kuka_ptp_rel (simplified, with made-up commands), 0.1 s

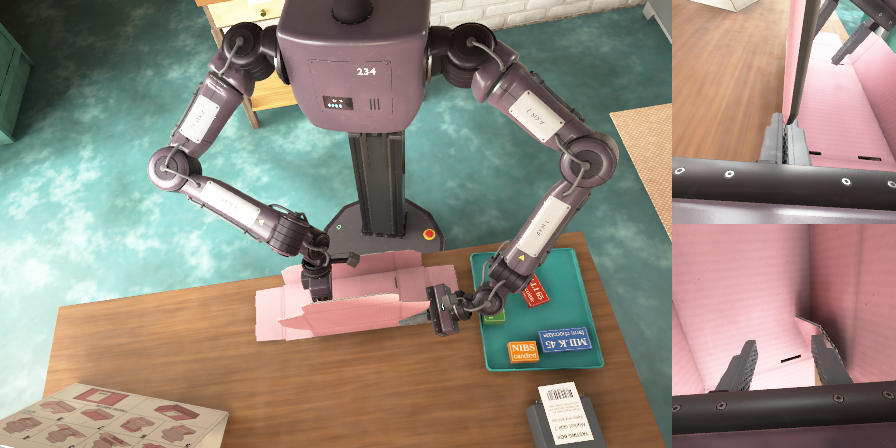R joints 65 33 -94 103 -57 -41 43, 469 -51 53, 37 12 -92, 89 22 39, 55. L joints 69 54 -125 84 15 36 -118, 487 139 55, 22 -89 -41, -97 -25 4, 2. Torso joints 850. Base. Camera 836 173 1207, -45 -18 -88, -15 98 -12

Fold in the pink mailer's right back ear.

R: PTP_REL {A1 2.28, A2 0.56, A3 0.78, A4 2.50, A5 -5.40, A6 2.50, A7 4.37}
R: GRIP(49.7)
L: GRIP(0.3)
